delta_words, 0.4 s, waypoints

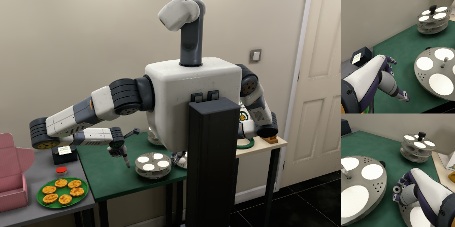R 22 906 1482, -40 91 -14, -33 0 94, 10, tips 15 29 124, 15 64 125, 6 44 73, -10 40 65, -21 39 59. L -218 831 1369, 24 97 11, 41 0 -91, 72, tips 15 12 123, 15 -105 123, 6 -44 74, -10 -40 66, -22 -39 59. Base. Camera 937, 0 39 92, 100 -1 0

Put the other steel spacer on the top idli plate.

R right 1 up 7 away 1 tipaway 0 close 10t502515496i502488496m500500496r500500495l501501496 L open 1t500500500i500500500m500500500r500500500l501500499 B500500500
